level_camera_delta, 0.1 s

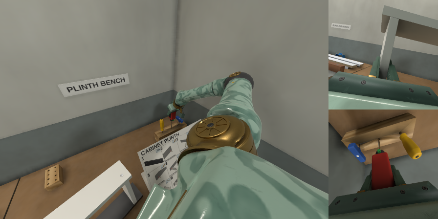R 53 484 663, -27 86 43, -85 0 -53, 42. L -369 554 -26, -70 -38 60, 65 0 76, 18. Base. Head -63 34. Camera 699, 0 56 83, 100 0 0

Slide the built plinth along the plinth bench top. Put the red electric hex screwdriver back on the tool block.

R500500499500500500490 L500500500500500499482 B500500500 E500500
